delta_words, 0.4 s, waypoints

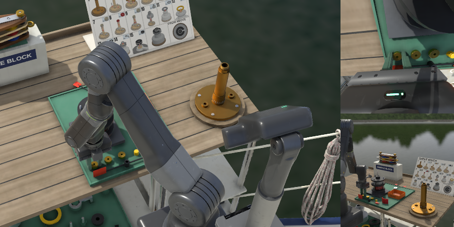R -153 1556 1104, 0 100 1, 89 0 45, 24. Base. Camera 1580, 5 76 65, 100 -6 0

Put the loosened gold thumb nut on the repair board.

R down 1 tipaway 0 open 15 B500500500
